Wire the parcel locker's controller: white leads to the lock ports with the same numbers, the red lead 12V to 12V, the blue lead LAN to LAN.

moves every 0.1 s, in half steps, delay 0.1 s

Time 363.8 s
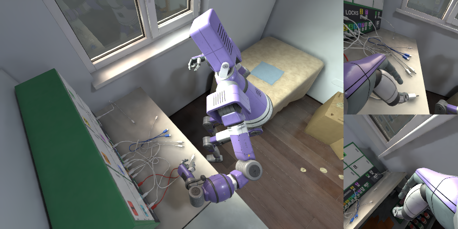C557 R526719494468536412406500534013t515527624i515566625m506544574r490541566e621732489 L512737321536564568588500453012t515472624i515434626m506457574r490460566e582710304

L500506500
hold
hold
hold
L506504512
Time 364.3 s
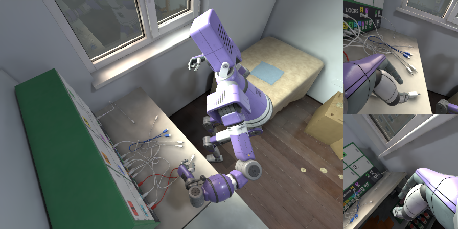C557 R526719494468536412406500534013t515527624i515566625m506544574r490541566e621732489 L512738321536564568588500453012t515472624i515434626m506457574r490460566e582711304

L513510525
L518518536
L517524538e527508513
L515528530e522506511
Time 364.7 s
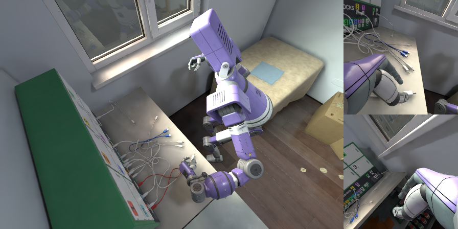C557 R526719494468536412406500534013t515527624i515566625m506544574r490541566e621732489 L514741327536564568588500453012t515472624i515434626m506457574r490460566e585713307

L509528518e512508510
L504524507
L501518502
hold
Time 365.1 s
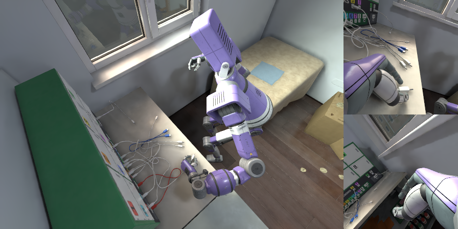C557 R526719494468536412406500534013t515527624i515566625m506544574r490541566e621732489 L516747330536564568588500453012t515472624i515434626m506457574r490460566e588715309

hold
L500500500
hold
Lt500498500i500504500
Lt500495500i501506500
Li501506500
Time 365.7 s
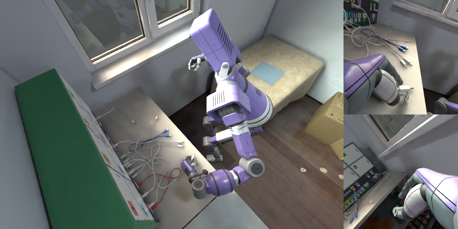C557 R526719494468536412406500534013t515527624i515566625m506544574r490541566e621732489 L516747330536564568588500453009t515471624i515437626m506457574r490460566e588715309

Lt500496500i501506500
Lt500496500i501506500
Lt500496500i501506500
Lt500498500i500504499
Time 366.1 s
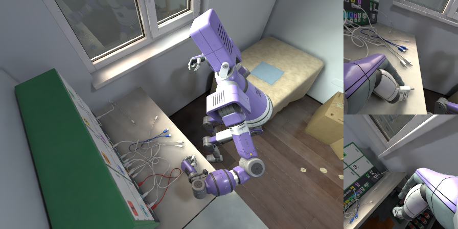C557 R526719494468536412406500534013t515527624i515566625m506544574r490541566e621732489 L516747330536564568588500453002t515467625i516442627m506457574r490460566e588715309

Lt501493498i501508497m500500499r500500499
Lt501488495i502513494m500500497r500500497
Lt501485495i502514494
Lt501485495i502515495m500500497r500500497
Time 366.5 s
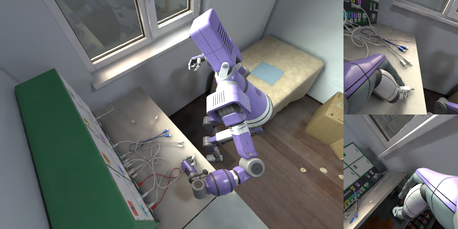C557 R526719494468536412406500534013t515527624i515566625m506544574r490541566e621732489 L516747330536564568588500453001t515467624i516444625m506457572r490460564e588715309

Lm500500497r500500497
Lm500500497
Lm500500497r500500497
hold
Lm500500497r500499497
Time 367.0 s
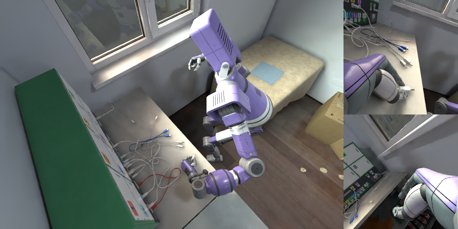C557 R526719494468536412406500534013t515527624i515566625m506544574r490541566e621732489 L516747330536564568588500453001t515466624i516444626m506456568r490460560e588715309

Le494524514
Lm500500497r500499498e489548530
Le481558537
Lm500499498r500499499e477556539
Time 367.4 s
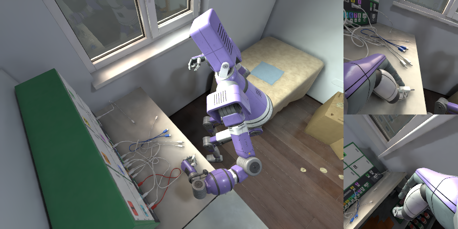C557 R526719494468536412406500534013t515527624i515566625m506544574r490541566e621732489 L516747330536564568588500453001t515466624i516444626m506456565r490458557e586723314

Le471554540
L498494501e476534528
L498480501e493502499
L492464502497498499500e508474476
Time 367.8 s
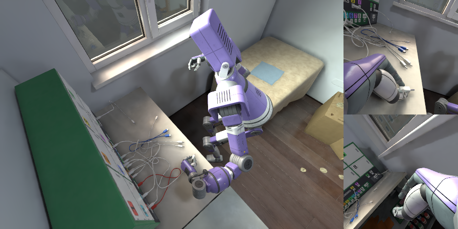C557 R526719494468536412406500534013t515527624i515566625m506544574r490541566e621732489 L516745331536564568588500453001t515466624i516444626m506455564r490458556e582730319

L477448503497492499500e505468470
L458438506497482499500
L439434508496472497500
L429436511496466497500
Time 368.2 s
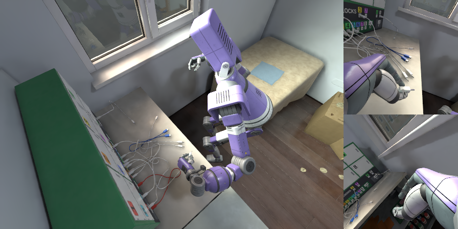C557 R526719494468536412406500534013t515527624i515566625m506544574r490541566e621732489 L509735331530566569592498462001t515466624i516444626m506455564r490458556e582725315

L427444515495462498500
L430452517495462498500
L434460520495462498500
L436466524497462499500
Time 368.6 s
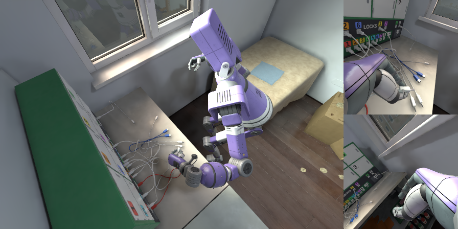C557 R526719494468536412406500534013t515527624i515566625m506544574r490541566e621732489 L492723335510568572599495491001t515466624i516444626m506455564r490458556e576722310

L438472527496462497500
L439474531496460497500
L439478535496460497500
L441484539496460497500
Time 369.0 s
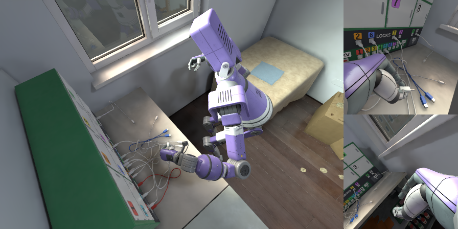C557 R526719494468536412406500534013t515527624i515566625m506544574r490541566e621732489 L478717342491570571598493519001t515466624i516444626m506455564r490458556e571719307

L442488541497462495500
L441490543497462495500
L442494545497462495500
L440496546498460496500e425458480
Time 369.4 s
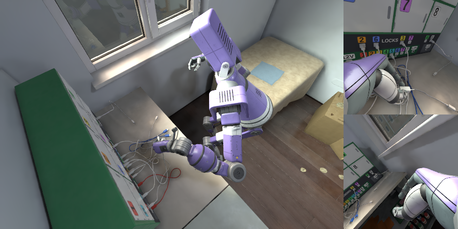C557 R526719494468536412406500534013t515527624i515566625m506544574r490541566e621732489 L466715349478572565590490542001t515466624i516444626m506455564r490458556e564714304

L441498543498462496500t503485495m500500499r500499499e415454487
L442502541500464496500e408464500
L441506534500466496500e404506528
L440514537500466496500e400544555
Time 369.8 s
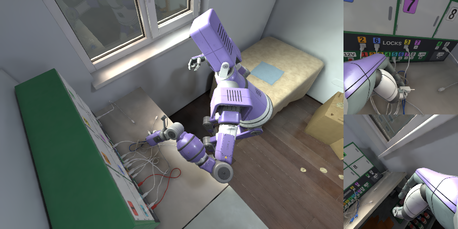C557 R526719494468536412406500534013t515527624i515566625m506544574r490541566e621732489 L452716358462574556574488566001t515466624i516444626m506455563r490457556e542706303

L431520544500468496500e396556578
L421530547500466496500
L418538542500466496500
L425540529501468497500
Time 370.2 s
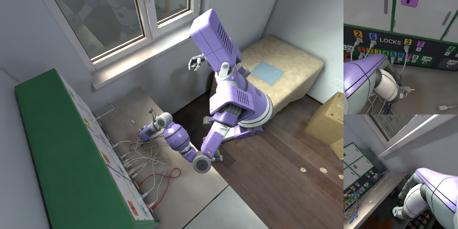C557 R526719494468536412406500534013t515527624i515566625m506544574r490541566e621732489 L436721367452575545555485582001t515466624i516444626m506455563r490457556e521717320

L441536512501466502500
L458530501502464504500
L472524494502462504500
L479518490503462505500
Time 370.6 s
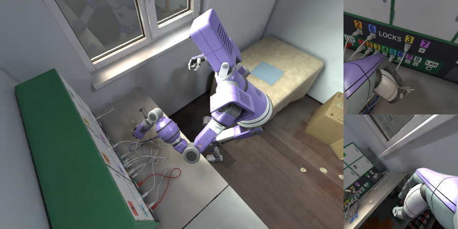C557 R526719494468536412406500534013t515527624i515566625m506544574r490541566e621732489 L425727367441574533533485593001t515466624i516444626m506455563r490457556e514721332

L482516487503462505500
L486516485500462504500
L487516484500460504500
L487514484500460504500
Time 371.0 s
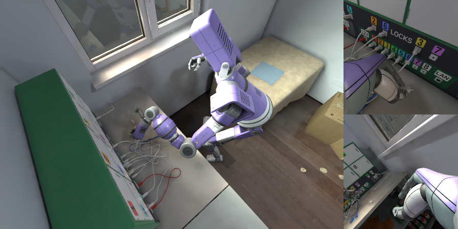C557 R526719494468536412406500534013t515527624i515566625m506544574r490541566e621732489 L422730364432572516506485599001t515466624i516444626m506455563r490457556e510724340

L487512484501462506500
L488512486500464504500
L489512483500462504500
L488512481498460505500
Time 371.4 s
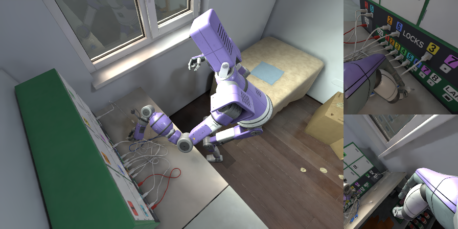C557 R526719494468536412406500534013t515527624i515566625m506544574r490541566e621732489 L419733360428569499483484597001t515466624i516444626m506455563r490457556e508724347

L486512482498462505500t501485496i503516494
L486512482498462505500e479490551
L485512479498462505500e480492557
L486514476498462505500e480486557
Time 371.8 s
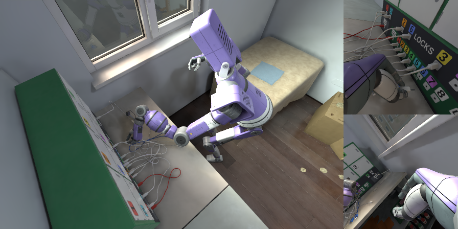C557 R526719494468536412406500534013t515527624i515566625m506544574r490541566e621732489 L416735354429566475454483587001t515466625i517445626m506455563r490457556e502722359

L486514476497466504500e477480548
L486514476497470504500t502484495i502516494
L486514473499480503500
L487512471
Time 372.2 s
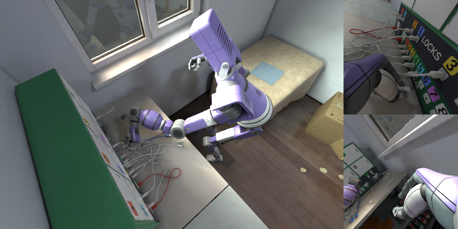C557 R526719494468536412406500534013t515527624i515566625m506544574r490541566e621732489 L413738349434564460437483576001t515466625i516445626m506455563r490457555e498718366

L491508478
L496504488
hold
hold
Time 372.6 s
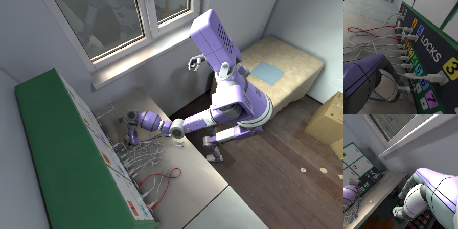C557 R526719494468536412406500534013t515527624i515566625m506544574r490541566e621732489 L412740346435564459436483575001t515466625i516445626m506455563r490457556e497717366

L497496499500498500500
L496494497503496501500
L494494496504496503500
L495496496
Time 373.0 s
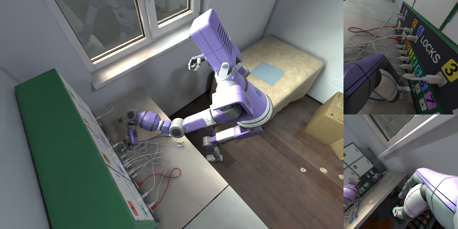C557 R526719494468536412406500534013t515527624i515566625m506544574r490541566e621732489 L411739345435564459435481574001t515466625i516445626m506455563r490457556e496715366

L495496496501498502500
L495496496
L495500496
L495502496
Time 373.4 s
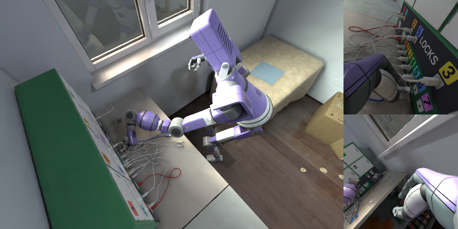C557 R526719494468536412406500534013t515527624i515566625m506544574r490541566e621732489 L410738344435564458434481573001t515466625i516444626m506455563r490457556e496714367

L495504496
L495504496
L495502496
L495498496
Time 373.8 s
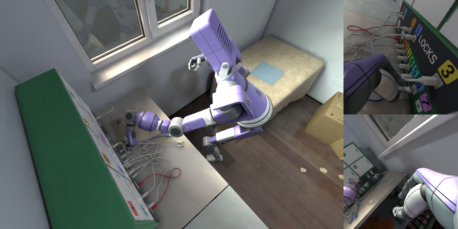C557 R526719494468536412406500534013t515527624i515566625m506544574r490541566e621732489 L409739343435564458434481573001t515466625i516444626m506455563r490457556e495713367

hold
hold
hold
L495502498t503475491i505525489m500500501r500501501
L492502497t504466485i507533482
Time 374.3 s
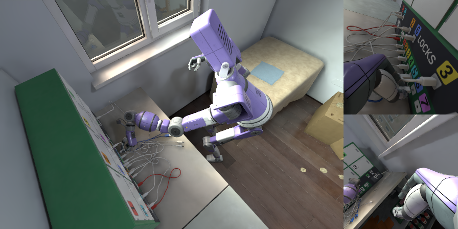C557 R526719494468536412406500534013t515527624i515566625m506544574r490541566e621732489 L409738343435564458434481573001t515466625i516444626m506455563r490457556e495713367

L491500496t505466484i507534481
L491500496t505466484i507535481r500499500
L489502496m500500499
L489502496
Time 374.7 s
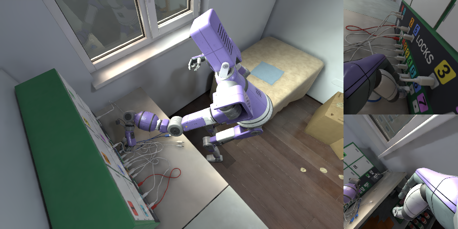C557 R526719494468536412406500534013t515527624i515566625m506544574r490541566e621732489 L408738342435564458434481573000t514465624i516444626m506455564r490457556e494711367

L487500496
L487500496
L487502496i508537480
L486502494
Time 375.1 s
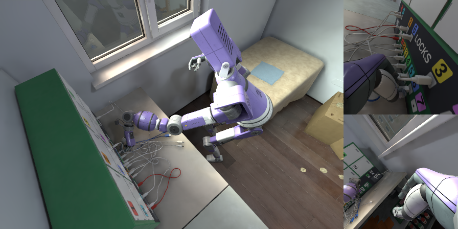C557 R527719494468536412406500534013t515527624i515566625m506544574r490541566e621732489 L407738342436564458434481573000t513464624i516443626m506455563r490456556e493709368

L487502496
hold
hold
hold
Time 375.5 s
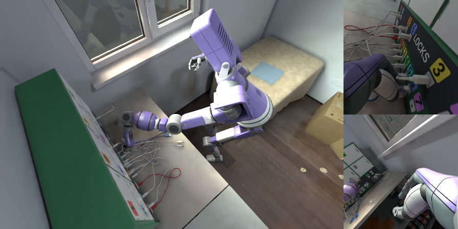C557 R527719494468536412406500534013t515527624i515566625m506544574r490541566e621732489 L406738342436564458434481572000t513463624i516443627m506455563r490456556e492708369

L496500497t505471486i507534482m500500501r500501500
L501500497t504485494i504518492m500500502r500502504
L501500497t502502499i500499498m500501506r500501505
Lt501508500i498491499m500501510r500503507
